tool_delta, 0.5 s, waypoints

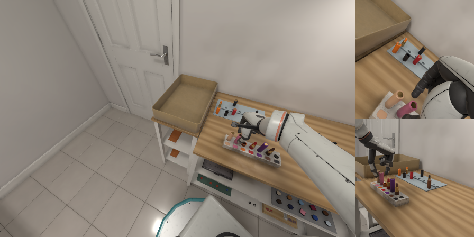R 318 516 342, 1 100 4, 33 -4 94, 24, tips 21 35 177, 21 97 178, 10 64 94, -14 60 84, -32 58 75. Base. Camera 611, 0 75 66, 100 0 0

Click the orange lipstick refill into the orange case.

R516540459501500495501i500502500m499497510r500497509l501498509 B500500500
